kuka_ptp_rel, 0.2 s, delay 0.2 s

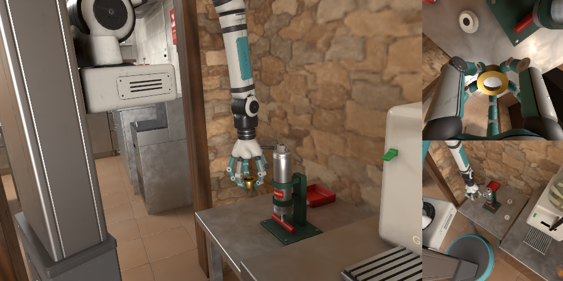R joints 3 59 113 -1 8 -159, 473 -24 838, -1 0 -100, -92 38 1, 54, tips 0 -35 146, 33 -11 146, 21 28 145, -20 28 145, -33 -11 146. Torso joints 872. Base. Camera -219 -647 1224, 63 73 -25, 74 -67 -8

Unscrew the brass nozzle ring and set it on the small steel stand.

PTP_REL {A1 -0.05, A2 4.80, A3 -3.66, A4 0.33, A5 -1.23, A6 -2.17}
GRIP(39.2)
